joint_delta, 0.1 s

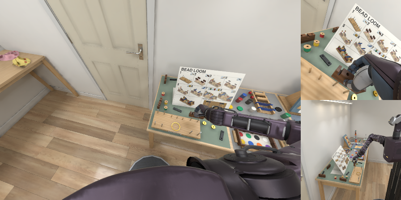R joints 16 84 -60 122 12 -48 99, 371 -344 127, 5 9 -99, 92 -40 1, 13, tips 13 25 104, 19 50 105, 6 51 104, -9 36 47, -18 35 43. Torso joints 791. Base. Head -8 55. Camera 121 -14 701, 57 -8 -82, -14 -99 0

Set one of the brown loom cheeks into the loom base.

R499493500494498498503487t502518494i499492497m499494497r500499500l500500500 B500500500 E499500
